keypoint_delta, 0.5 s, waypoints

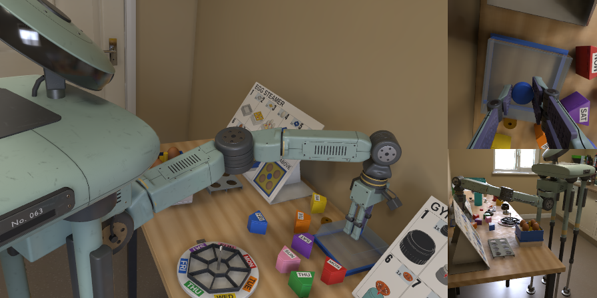R 430 632 828, 0 100 0, -82 0 -57, 30. Base. Camera 716, 5 46 89, 99 -11 0

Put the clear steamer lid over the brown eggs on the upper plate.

R493407501495499499505500506 B500500500
